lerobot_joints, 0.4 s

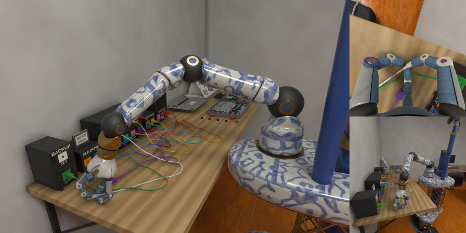R joints -9 66 50 76 118 -42 -96, 565 416 5, 24 27 -93, 96 -22 18, 18, tips 0 -17 133, 15 8 132, -15 9 133. Torso joints 496. Base. Camera 41 841 494, 43 -83 -34, -89 -45 -4
{"j1.pos": -9.1, "j2.pos": 66.1, "j3.pos": 50.3, "j4.pos": 76.0, "j5.pos": 118.4, "j6.pos": -42.2, "j7.pos": -96.0, "grip.pos": 13, "thumb_x.pos": 0.0, "thumb_y.pos": -16.8, "thumb_z.pos": 133.3, "index_x.pos": 14.5, "index_y.pos": 8.4, "index_z.pos": 132.4, "middle_x.pos": -14.9, "middle_y.pos": 8.7, "middle_z.pos": 132.8, "t1.pos": 495.9, "forward.pos": 0.0, "left.pos": 0.0, "turn_left.pos": 0.0}

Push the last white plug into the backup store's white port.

{"j1.pos": -9.1, "j2.pos": 66.3, "j3.pos": 50.2, "j4.pos": 76.0, "j5.pos": 118.3, "j6.pos": -42.0, "j7.pos": -96.0, "grip.pos": 9, "thumb_x.pos": 0.0, "thumb_y.pos": -10.8, "thumb_z.pos": 133.1, "index_x.pos": 10.6, "index_y.pos": 6.5, "index_z.pos": 133.2, "middle_x.pos": -15.0, "middle_y.pos": 8.4, "middle_z.pos": 132.9, "t1.pos": 495.7, "forward.pos": 0.0, "left.pos": 0.0, "turn_left.pos": 0.0}
